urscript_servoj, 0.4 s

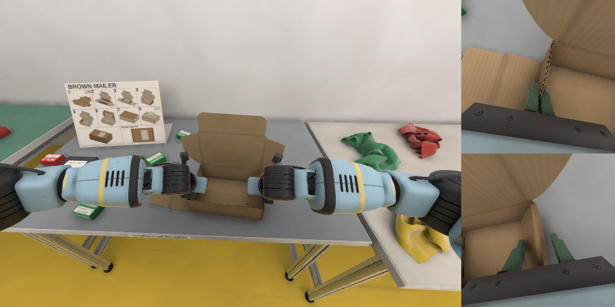R joints 102 33 -93 114 43 -81 91, 529 -105 50, 52 2 -85, -7 -100 -7, 51. L joints 107 34 -102 106 44 -65 79, 566 124 22, 53 -7 -84, -13 -99 0, 3. Torso joints 406. Base. Head 0 42. Camera 197 0 519, 74 0 -67, 0 -100 0
servoj([1.7779, 0.5711, -1.6199, 1.9824, 0.7499, -1.4072, 1.5900]) # right
rq_move(137) # right
servoj([1.8604, 0.5996, -1.7838, 1.8557, 0.7629, -1.1418, 1.3718]) # left
rq_move(249) # left
set_torso([0.406])
set_base([0.000, 0.000, 0.0000])
set_head([-0.0016, 0.7310])

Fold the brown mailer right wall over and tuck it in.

servoj([1.7884, 0.5442, -1.6356, 1.9781, 0.7391, -1.4885, 1.6134]) # right
rq_move(242) # right
servoj([1.8601, 0.5982, -1.7835, 1.8561, 0.7600, -1.1466, 1.3776]) # left
rq_move(252) # left
set_base([0.000, 0.000, 0.0001])
